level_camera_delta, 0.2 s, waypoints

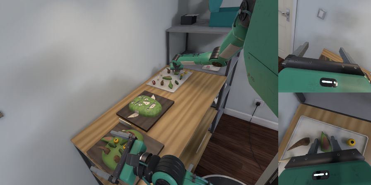R 268 661 1241, 10 80 59, 99 0 -16, 44. L -160 403 275, -89 7 44, 42 -23 88, 110. Base. Camera 688, -7 57 82, 99 13 0

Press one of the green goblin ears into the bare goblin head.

R500499500500500500456 L499500500500500500500 B500500500
